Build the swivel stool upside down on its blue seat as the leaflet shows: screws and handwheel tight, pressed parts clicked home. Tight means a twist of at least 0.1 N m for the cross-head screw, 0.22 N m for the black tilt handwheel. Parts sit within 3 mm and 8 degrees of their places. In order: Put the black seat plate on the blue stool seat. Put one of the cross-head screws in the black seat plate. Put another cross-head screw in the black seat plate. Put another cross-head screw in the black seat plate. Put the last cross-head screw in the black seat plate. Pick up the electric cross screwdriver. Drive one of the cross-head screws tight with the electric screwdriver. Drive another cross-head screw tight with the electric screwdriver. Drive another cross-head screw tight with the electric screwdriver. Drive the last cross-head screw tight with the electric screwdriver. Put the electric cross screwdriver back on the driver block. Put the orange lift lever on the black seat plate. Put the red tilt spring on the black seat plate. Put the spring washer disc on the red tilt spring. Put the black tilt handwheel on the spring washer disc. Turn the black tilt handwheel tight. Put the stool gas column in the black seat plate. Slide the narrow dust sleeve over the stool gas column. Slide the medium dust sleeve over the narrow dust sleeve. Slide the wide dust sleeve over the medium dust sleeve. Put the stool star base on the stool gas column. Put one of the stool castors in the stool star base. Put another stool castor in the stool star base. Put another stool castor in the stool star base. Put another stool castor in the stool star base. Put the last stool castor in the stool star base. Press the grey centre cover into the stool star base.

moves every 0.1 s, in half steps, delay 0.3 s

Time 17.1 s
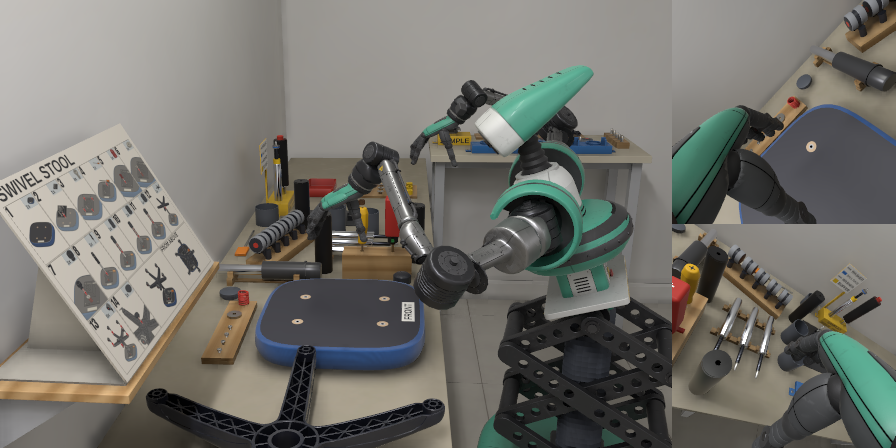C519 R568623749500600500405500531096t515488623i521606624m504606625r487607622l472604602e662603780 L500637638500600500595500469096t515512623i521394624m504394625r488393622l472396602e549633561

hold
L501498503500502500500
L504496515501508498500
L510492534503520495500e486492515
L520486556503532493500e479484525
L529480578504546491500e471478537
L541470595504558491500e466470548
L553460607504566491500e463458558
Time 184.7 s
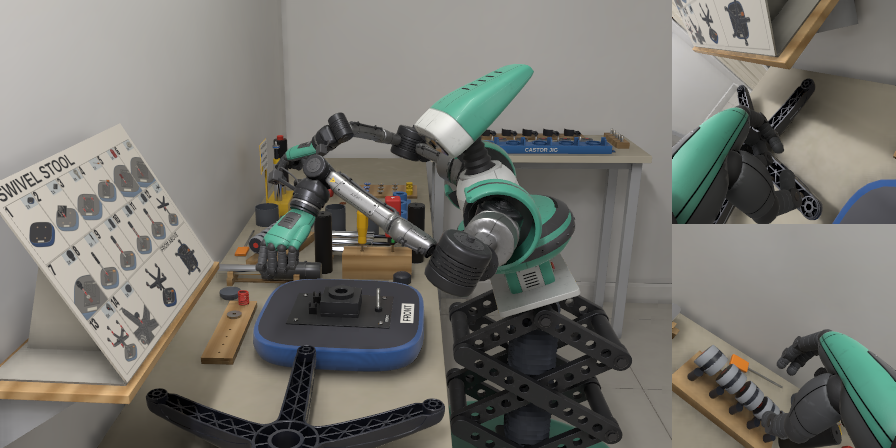C519 R466634735484595525405478523052t515513624i523580625m506580625r490541566l479539560e553616779 L470635572493600502558503582011t518471606i517435608m507457574r490460566l479461559e552618542

R427552550496492503500
R429548550496492503500
R430552549497492501500
R431558542497492501500
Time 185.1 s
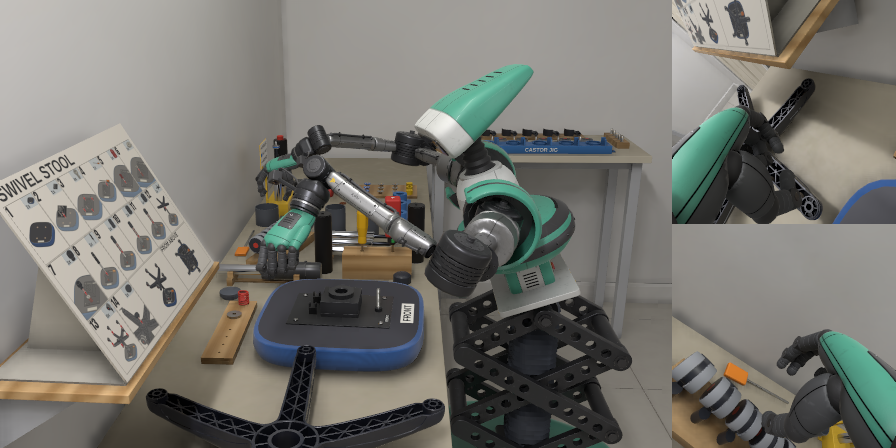C519 R451645746483596522404478518052t515513624i523580625m506580625r490541566l479539560e552620779 L470635572493600502558503582011t518471606i517435608m507457574r490460566l479461559e552618542

R437566534496490500500
R456574519488490492500
R472576502482490482500
R485570489481490480500e470516470
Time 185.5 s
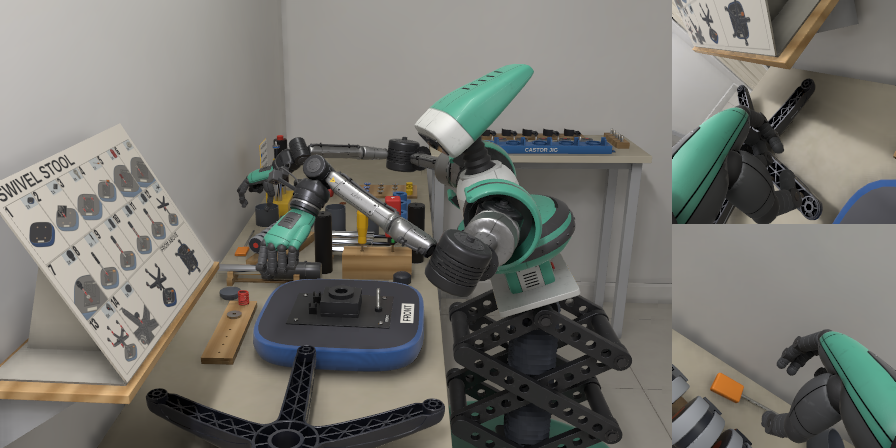C519 R435656756482597519403479513052t515513624i523580625m506580625r490541566l479539560e547625775 L470635572493600502558503582011t518471606i517435608m507457574r490460566l479461559e552618542

R493562483484490483500e475514473
R495546487488492488500
R498530490493496492500
R500516496497498496500
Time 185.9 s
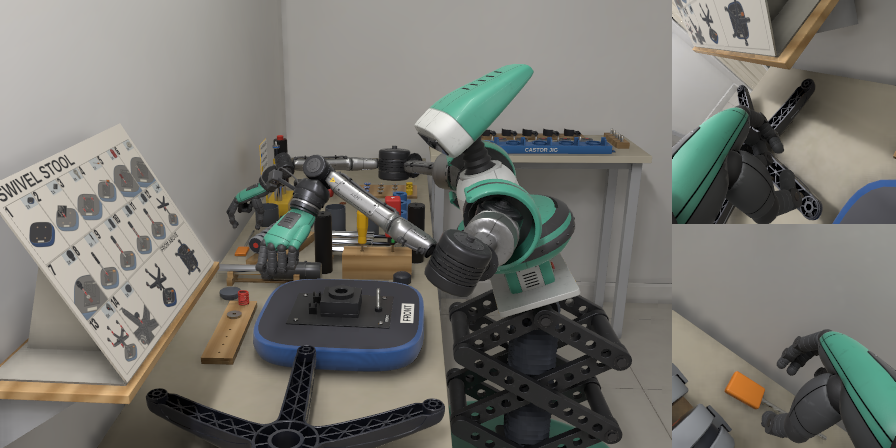C519 R429672757492599507401491507052t515513624i523580625m506580625r490541566l479539560e540630769 L470635572493600502558503582011t518471606i517435608m507457574r490460566l479461559e552618542

R501504498
hold
hold
R492514503500502500500
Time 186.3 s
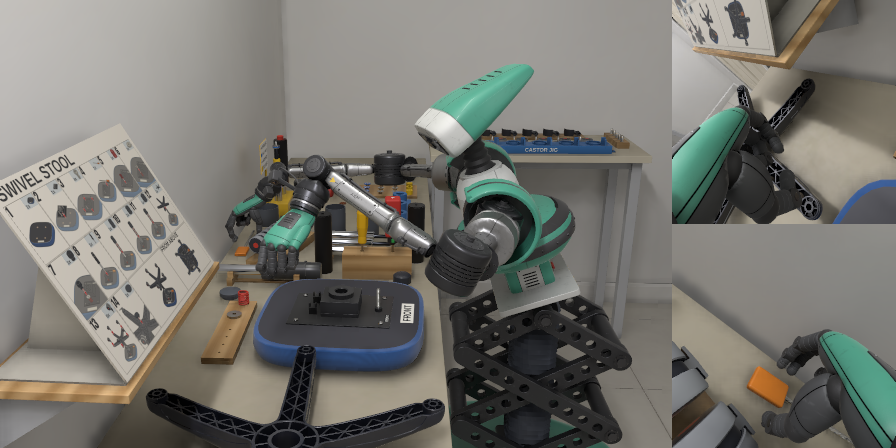C519 R428680754498600500400498504052t515513624i523580625m506580625r490541566l479539560e537632765 L470635572493600502558503582011t518471606i517435608m507457574r490460566l479461559e552618542

R485528504500504500500
R482534505500504500500
R483528503500504500500
R492518503
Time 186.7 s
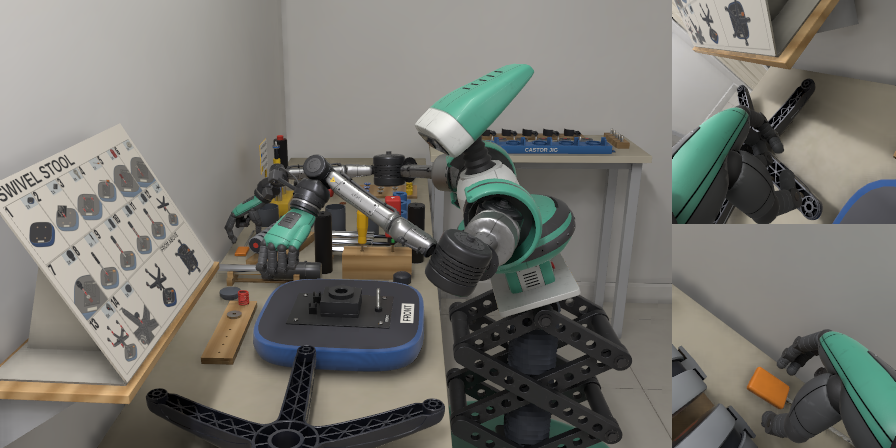C519 R427682755498600500400498504052t515513624i523580625m506580625r490541566l479539560e536632764 L470635572493600502558503582011t518471606i517435608m507457574r490460566l479461559e552618542

hold
R500498500
hold
hold
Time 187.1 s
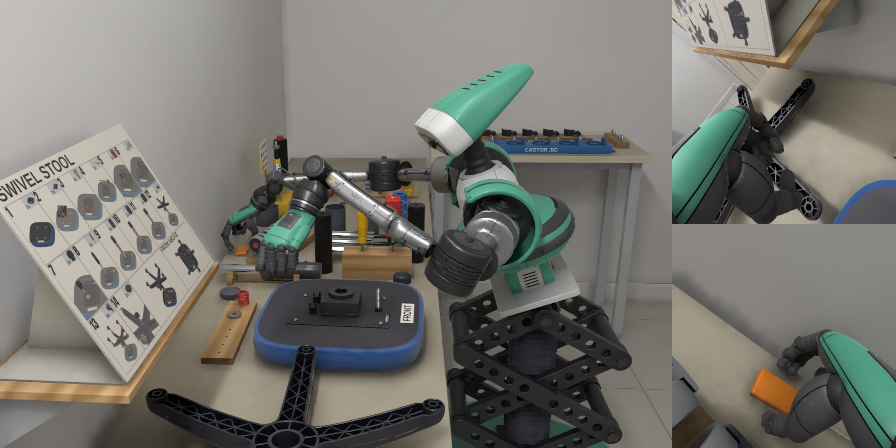C519 R424687755499600500400499507052t515513624i523580625m506580625r490541566l479539560e533635760 L470635572493600502558502582011t518471606i517435608m507457574r490460566l479461559e552618542

R500502500
R500506500499500502500
R500510500
R500510500
R501508498
R501508498
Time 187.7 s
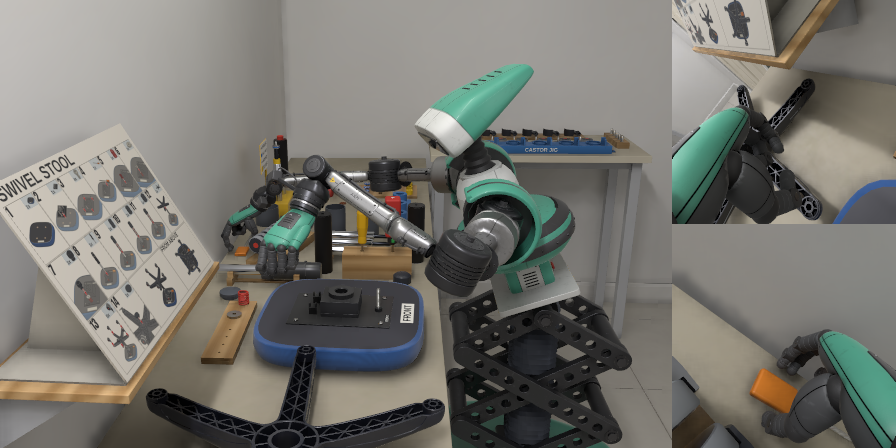C519 R424688755498600500400498507052t515513624i523580625m506580625r490541566l479539560e533635760 L470635572493600502558502582011t518471606i517435608m507457574r490460566l479461559e552618542

R500510500
R500500500
hold
hold
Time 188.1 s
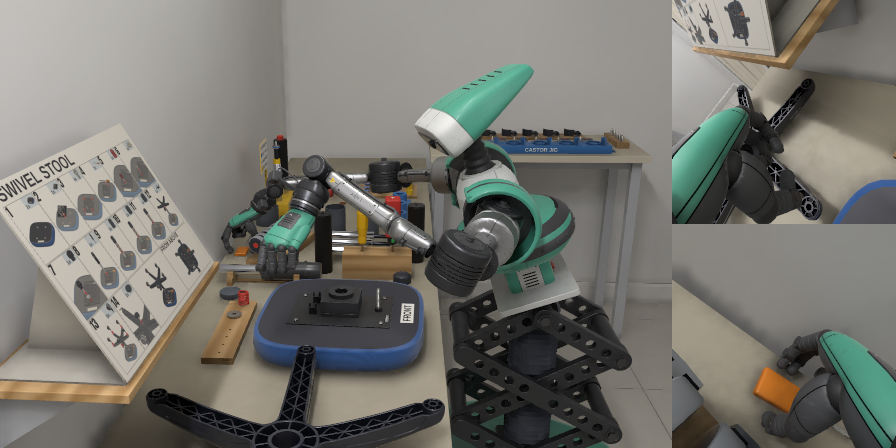C519 R424689755498600500400498507052t515513624i523580625m506580625r490541566l479539560e533636759 L470635572493600502558502582011t518471606i517435608m507457574r490460566l479461559e552618542

hold
hold
R502500501
Rt500501500
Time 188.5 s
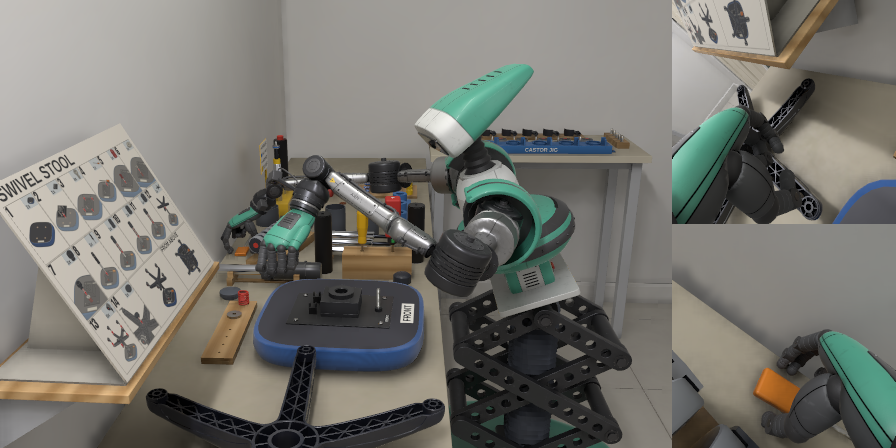C519 R424689755498600500400498507052t515513624i523580625m506580625r490541566l479539560e533636759 L470635572493600502558502582011t518471606i517435608m507457574r490460566l479461559e552618542

R502500501t500505500i500495500m500495500
R504500500
R504500500t500505500
Rt500504500i500496500m500495500
Rt500504500i500496500
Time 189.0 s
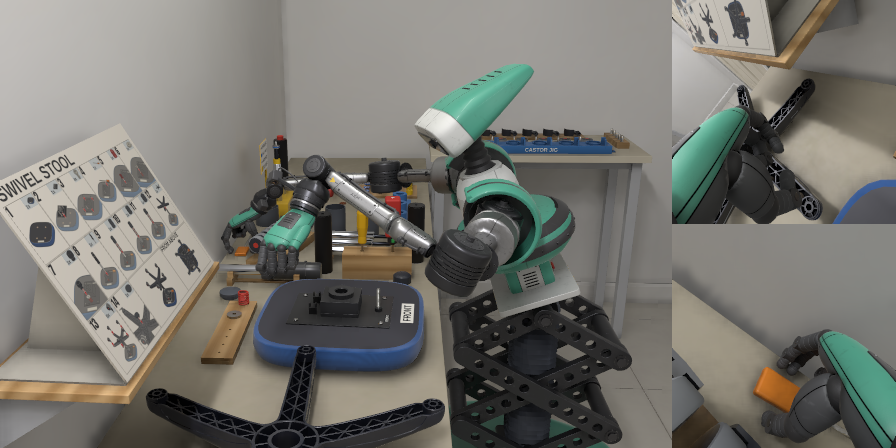C519 R424689755498600500400498507050t515514624i523579625m506579625r490541566l479539560e533636759 L470635572493600502558503582011t518471606i517435608m507457574r490460566l479461559e552618542

Rt500504500i500496500m500496500
Rt500504500i500496500m500495500
Rt500504500i500496500
R500500500t500505500i500496500m500495500
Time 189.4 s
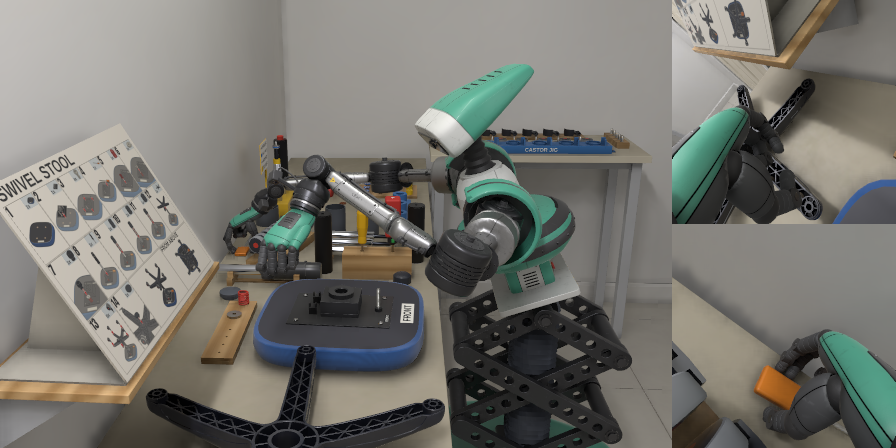C519 R425689755498600500400498507040t515518624i523573625m506573625r490541566l479539560e534636760 L470635572493600502558503582011t518471606i517435608m507457574r490460566l479461559e552618542

Rt499500500i500496500m500501500
Rt500508499i500498500m500497499
Rt502524494i499490498m500489496r500500498l500500498
Rt504538486i498483495m499482493r500500497l501500497
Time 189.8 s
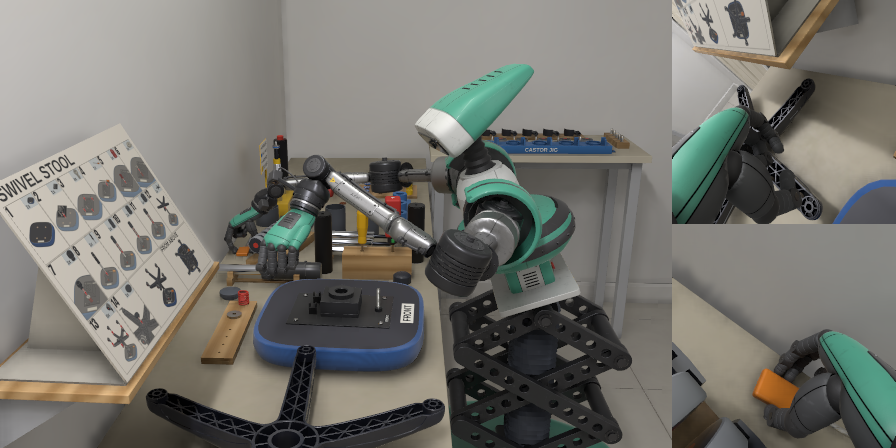C519 R425689755498600500400498507034t515520625i523569625m506569625r490541566l479539560e534636760 L470635572493600502558503582011t518471606i517435608m507457574r490460566l479461559e552618542

Rt504541483i498480493m499480492
Rt504542482i497478492m499479491r500500497l501501497
Rt504541483r500500497 Lt504499501i500497501m500500501
Rl500500498 Lt525486502i498480508m499499514r500501505l500500501
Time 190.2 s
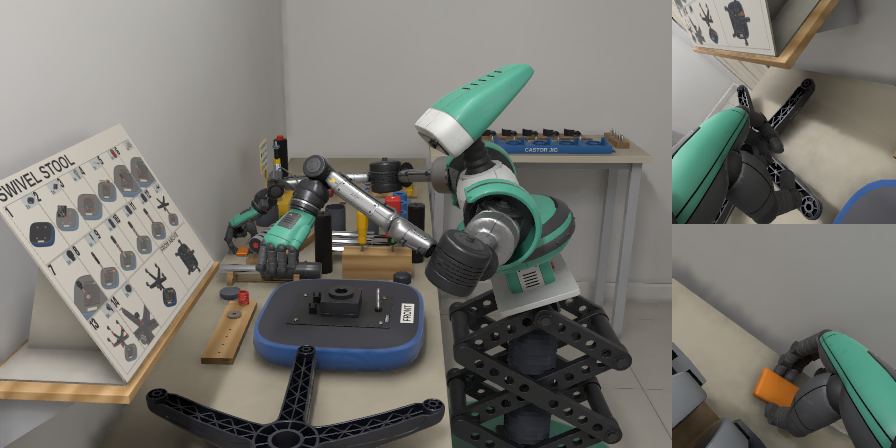C519 R425689755498600500400498507030t515523624i524568626m506568625r490541564l478539558e534636760 L470635572493600502558503582011t518471606i517435608m507457574r490460566l479461559e552618542

Rr500500497l500500498 Lt542468495i500455509m497470546r498491535l500501514
Lt544451482i503437496m497418544r494448554l493479540
Rr500501497l500501498 Lt523444470i510443482m499398516r492404532l481436538
Lt500452470m501421487r494404498l479422515
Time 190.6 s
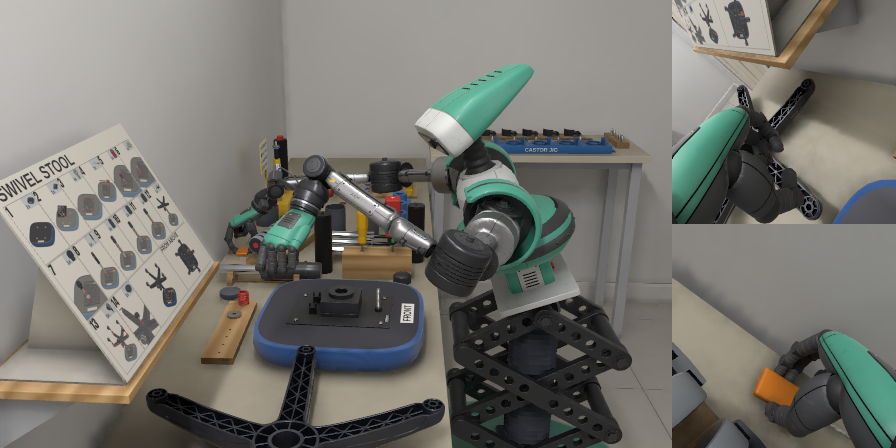C519 R425689755498600500400498507029t515524624i523568625m506568625r490540561l479540555e534636760 L470635572493600502558503582011t524469608i517430611m506457577r490460567l479461559e552618542

Rr500501498l500501498 Lt490470479i507487488r498441477l486439490
Lt495489490i502501500m500492494l496475487
Lt497506505i495523518m499519511r500501501l500494496
Rr500501499l500501499 Lt494522514i491555529m499567516r502549521l502517510
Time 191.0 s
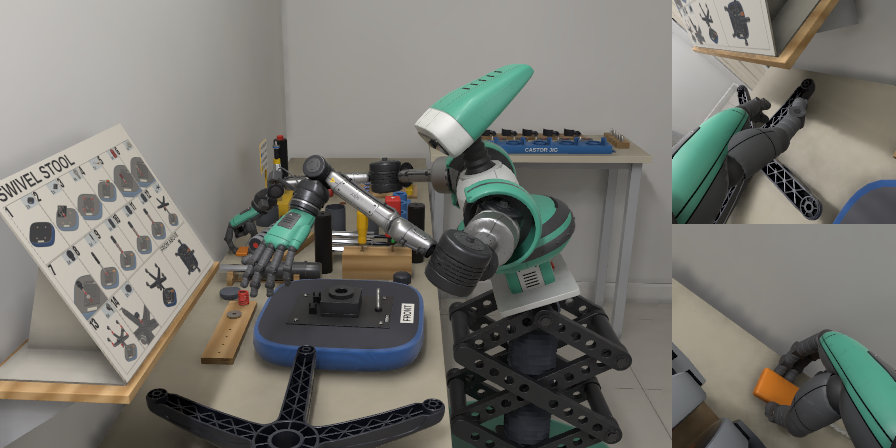C519 R425689755498600500400498507029t515524624i523568625m506568625r490541558l478541553e534636760 L470635572493600502558502582034t568410582i524361602m504360614r483375614l462407604e552618542

Lt482536515i492581523m501597484r506592502l512559509
Lt470544504i496568509m502580458r507593464l518576480
Lt468539495m502540455r505555446l515558462
Lt480523494i500513498l510523461
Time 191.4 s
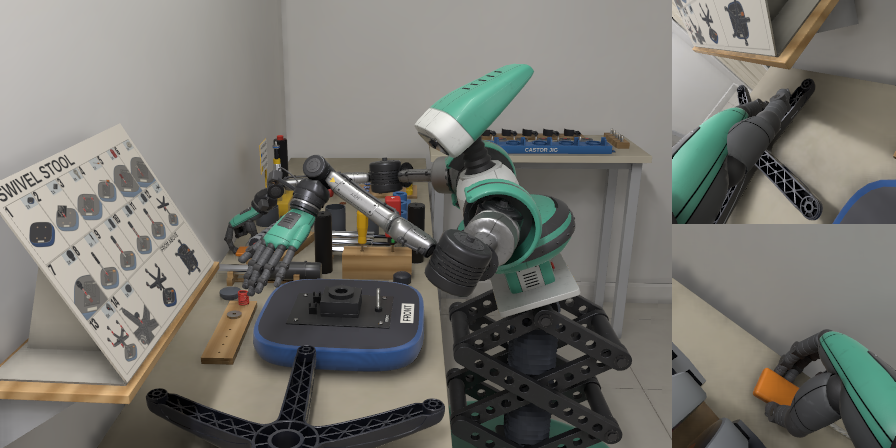C519 R425689755498600500400498507029t515524624i523568625m506568625r490542557l478541552e534636760 L470635572493600502558503582012t559405581i521380617m504376621r483367609l459385594e552618542

Lt489512496i500504499m501502493l504503481
Lt496502497i501503499m501500495l501500493
R500492500 Lt497502497i500502499r500500499l500500497
R500478500 Li500502499
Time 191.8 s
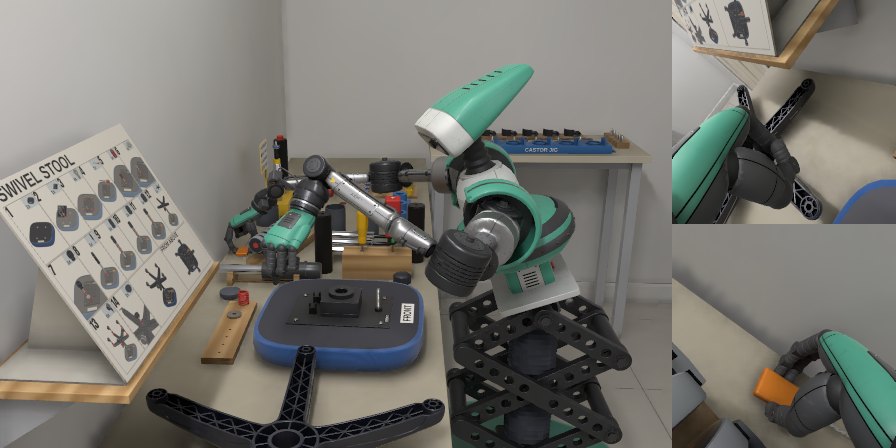C519 R425689755498600500400498507029t515524624i523568625m506568625r490542556l478542551e534636760 L470635572493600502558503582000t527452585i517449626m506456579r490460570l477461567e552618542

R507454499500498500500 Li500501500
R520432496502492501500
R528412493502486501500
R535402492502484501500
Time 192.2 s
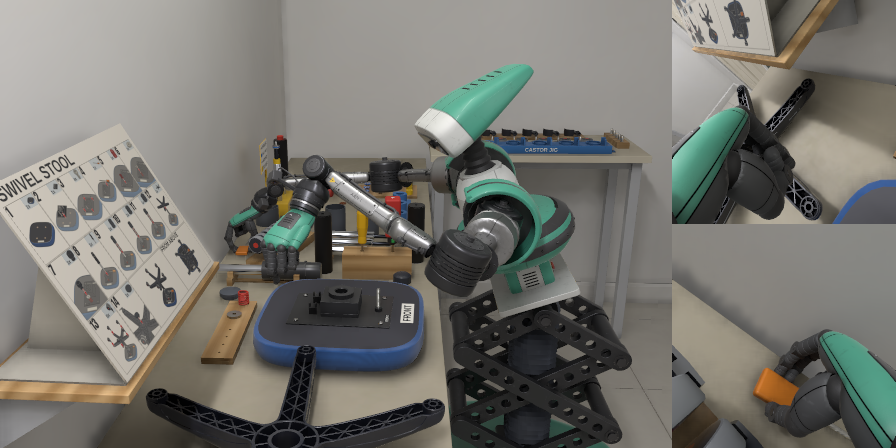C519 R425688755498600500400498507029t515523624i523568625m506568625r490542556l478542551e534635760 L470635572493600502558502582000t522455581i517451625m507456574r490460566l478461560e552618542

R537396491502484501500e526460533
R537394491502484501500
R537394491502482501500
R538396490503482499500
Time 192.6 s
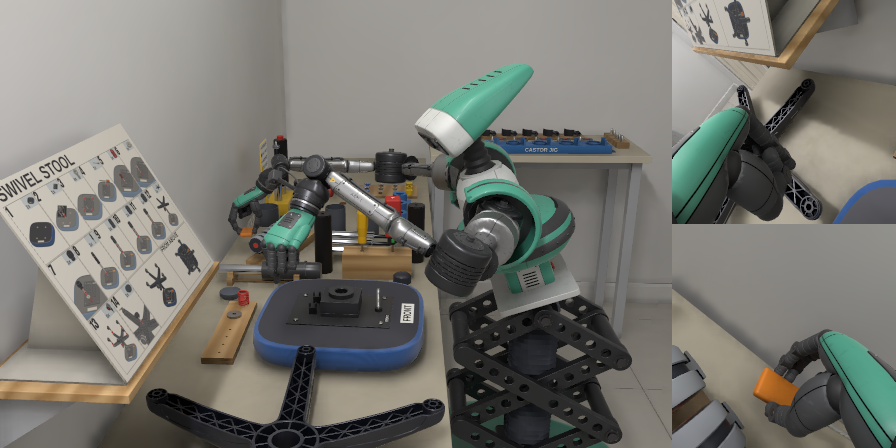C519 R430671754497600501400497498029t515523624i523568625m506568625r490542556l478542551e539630767 L470635572493600502558502582000t521456580i517452625m507456574r490460566l478461559e552618542

R542400482503482499500
R546404469502480501500
R549416462500476500500e513470511
R549430453498468499500e512476508
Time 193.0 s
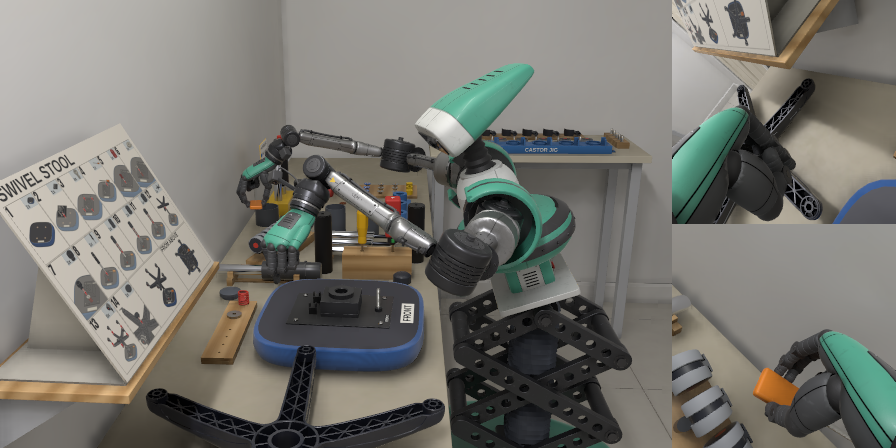C519 R438649752496600503401496486029t515523624i523568625m506568625r490542556l478542551e544623772 L470635572493600502558502582000t521456580i517452625m507456574r490460566l478461559e552618542

R549446444498462499500e509486504
R552456434496462498500e505490503
R555464427496462498500 L502500501500502500500
R554470424496462498500
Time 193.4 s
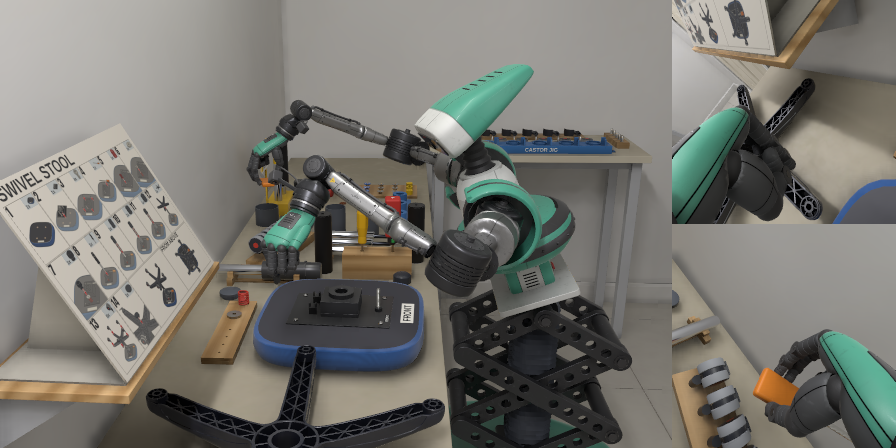C519 R448631745495600503405496468029t515523624i523568625m506568625r490542556l478542551e547617775 L470635572493600502558502582000t521456580i517452625m507456574r490460566l478461559e552618542

R552468423496462498500
R552470423496462498500 L501498498
R555468422496462498500 L496492505500502500500
R555470422496462498500 L485482517501510503500
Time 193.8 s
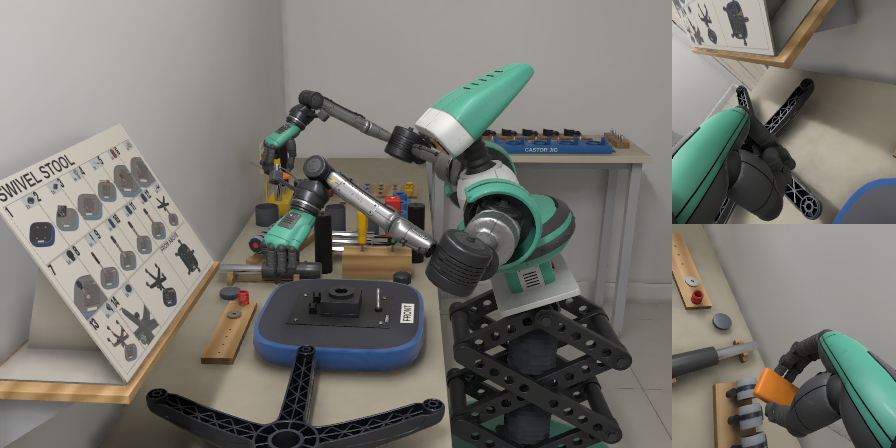C519 R460623730495600500418496443029t515523624i523568625m506568625r490542556l478542551e548616775 L470635572493600502559502581000t521456580i517452625m507456574r490460566l478461559e553618542

R554470424496462498500e488490488 L471470537503518504500
R553470426496462498500e485488484 L457456553503528504500
R551470427498462499500e478488476 L449444564505534504500
R548472428497462501500e475488473 L445438569505536507500
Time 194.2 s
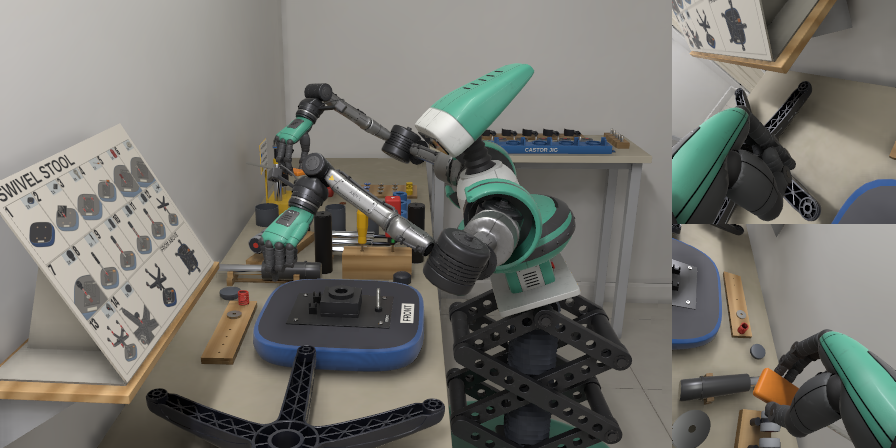C519 R472617713496600497437495423029t515523624i523568625m506568625r490542556l478542551e546615773 L469633573493600503561503579000t521456580i517452625m507456574r490460566l478461559e551617543

R545480433496462498500 L442440570504538506500
R540484439496462498500 L441440572504538506500
R533490445496462498500 L441438572505538507500
R528496451498464499500 L442440570505538507500
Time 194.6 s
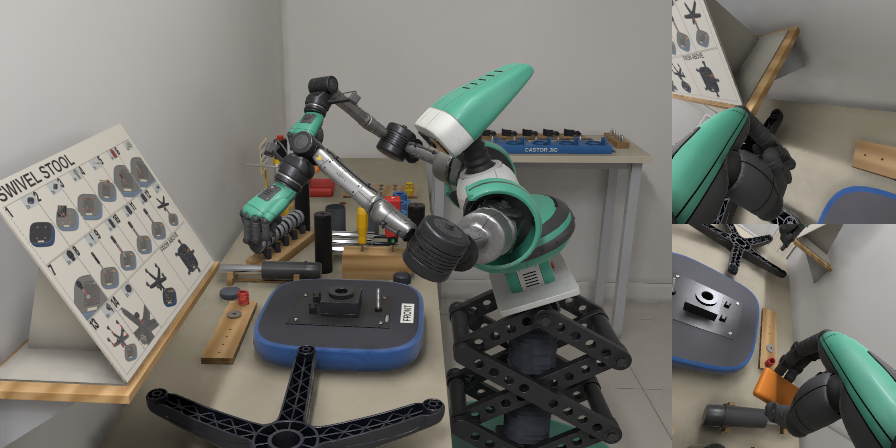C519 R483611698497600495461494408029t515523624i523568625m506568625r490542556l478542551e542612769 L458622586491599507578502563000t521456580i517452625m507456574r490460566l478461559e542612549

R523500458498464499500 L442440570505536507500
R518506462500462500500 L441440572504536506500
R513512468500462500500 L442440570504538506500
R506518474499464502500 L447446565505538507500
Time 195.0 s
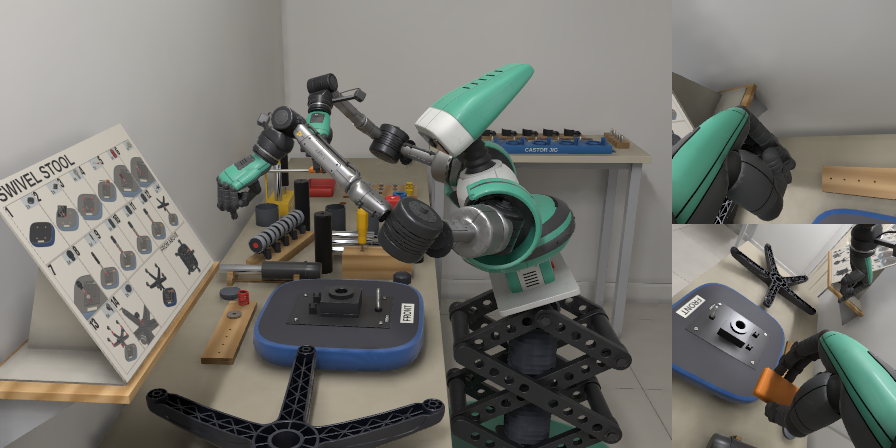C519 R491609686500600493488493401029t515523624i523568625m506568625r490542556l478542551e536612762 L446609602491599513592504539000t521456580i517452625m507456574r490460566l478461559e531607560

R501522479499464502500e481506471 L456454559505536507500
R500524482500462500500e482504469 L466466552505536507500e482476560
R497526483500462500500 L478476547505538507500
R497526483500464500500 L488486539505536507500
